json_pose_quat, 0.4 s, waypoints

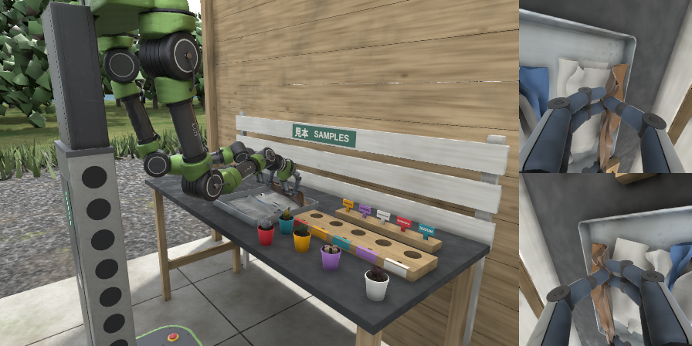R 665 -81 882, 47 0 -88, -88 1 -47, 0, tips 0 -4 140, 12 8 144, -12 8 144. L 663 93 882, 47 0 -88, 88 0 47, 0, tips 0 6 141, 12 -8 144, -12 -7 144. Base. Camera -286 -1096 1320, 58 78 -25, 80 -60 -1
{"right": {"position": [0.665, -0.081, 0.882], "rotation": [0.171, -0.684, 0.688, -0.171], "gripper": 0.000, "thumb": [0.000, -0.004, 0.140], "index": [0.012, 0.008, 0.144], "middle": [-0.012, 0.008, 0.144]}, "left": {"position": [0.663, 0.093, 0.882], "rotation": [0.170, 0.687, 0.685, 0.171], "gripper": 0.000, "thumb": [0.000, 0.006, 0.141], "index": [0.012, -0.008, 0.144], "middle": [-0.012, -0.007, 0.144]}, "base": [0.000, 0.000, 0.000]}

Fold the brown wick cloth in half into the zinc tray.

{"right": {"position": [0.648, -0.080, 0.863], "rotation": [0.186, -0.680, 0.684, -0.187], "thumb": [0.000, 0.015, 0.129], "index": [0.012, -0.011, 0.135], "middle": [-0.012, -0.009, 0.136]}, "left": {"position": [0.647, 0.093, 0.864], "rotation": [0.183, 0.684, 0.682, 0.185], "thumb": [0.000, -0.014, 0.129], "index": [0.012, 0.009, 0.136], "middle": [-0.012, 0.010, 0.135]}}
